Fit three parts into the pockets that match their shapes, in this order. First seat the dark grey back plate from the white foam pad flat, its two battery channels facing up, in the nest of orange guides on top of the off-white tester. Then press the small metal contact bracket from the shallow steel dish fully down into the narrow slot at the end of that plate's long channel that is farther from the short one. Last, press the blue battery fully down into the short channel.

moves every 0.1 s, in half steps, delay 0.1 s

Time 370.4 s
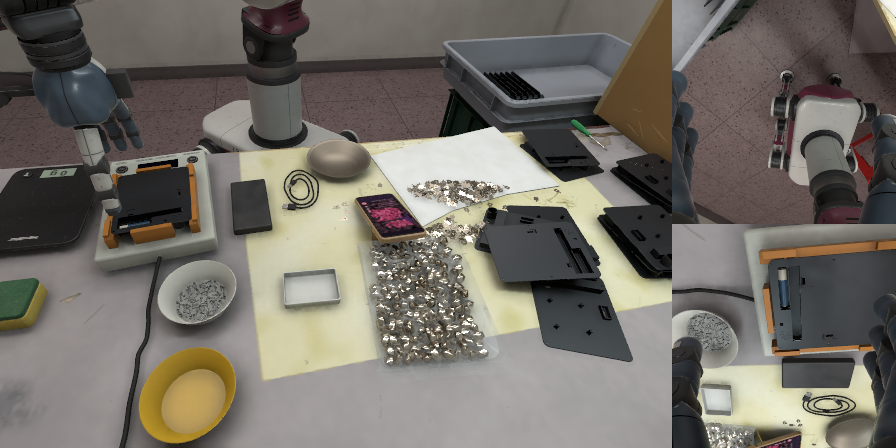C546 R427582350500600500468500595126t500426646i523572647m500572647r477572647e373544405 L582542497500600500445500417126t500576645i523426647m500426647r477426647e582496576

hold
hold
hold
hold
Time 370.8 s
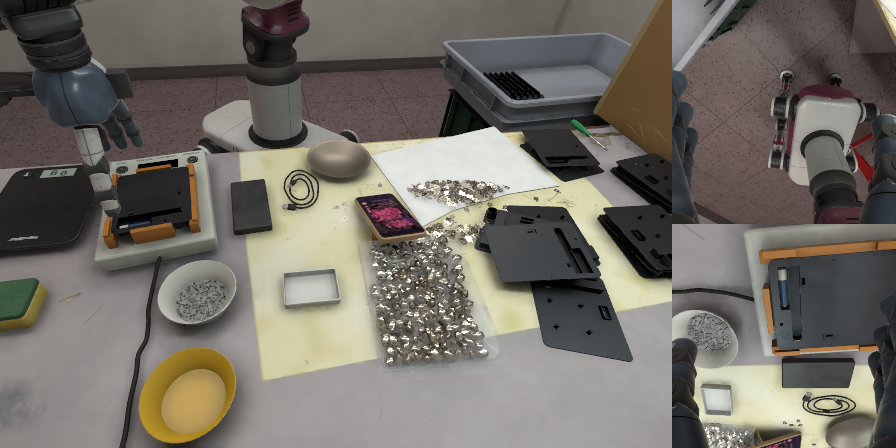C546 R427582350500600500468500595126t500424645i523574647m500574647r477573647e373544405 L582542497500600500445500417126t500576645i523426647m500426647r477426647e582496576

hold
hold
hold
hold
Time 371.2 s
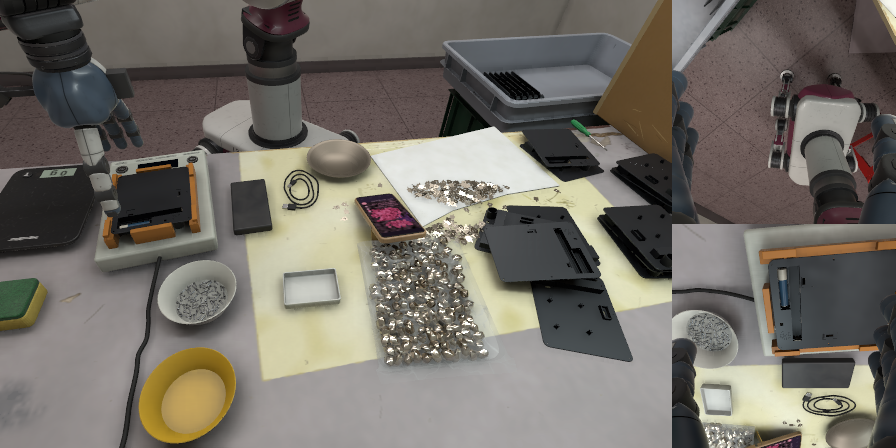C546 R427582350500600500468500595126t500424645i523574647m500574647r477573647e373544405 L582543497500600500445500417126t500576645i523426647m500426647r477426647e582496576

hold
hold
hold
hold
